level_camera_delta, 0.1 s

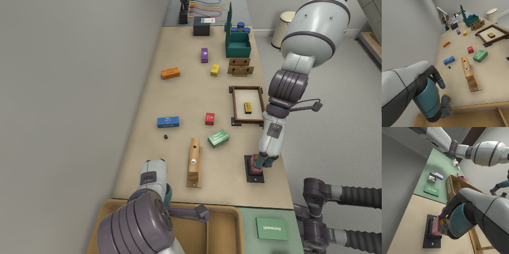R 220 595 265, -5 100 -2, -40 -4 -91, 16, tips 22 38 154, 33 72 155, 9 77 154. L -98 520 140, 0 100 0, 26 0 -97, 12, tips 24 -35 133, 26 -80 135, 9 -55 93. Base. Camera 696, -3 83 56, 100 4 0

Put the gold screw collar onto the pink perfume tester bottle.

R499499501500499501501t500499500i500501500m500501500 L500500500500500500499t500500500i501500500m500500500 B500500500
